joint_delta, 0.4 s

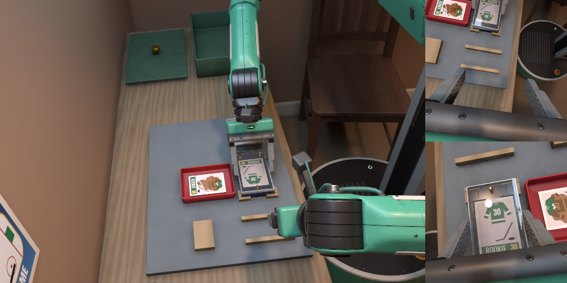R joints 63 9 -97 83 -109 41 -11, 522 182 843, 4 58 -81, 100 -6 1, 77. L joints 23 73 -30 97 -70 79 -83, 494 425 976, -3 -61 -79, -100 6 -1, 90. Torso joints 727. Camera 680 830 1603, -7 -71 -70, -99 15 -6

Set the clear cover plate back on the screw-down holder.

R497499499496500498497515
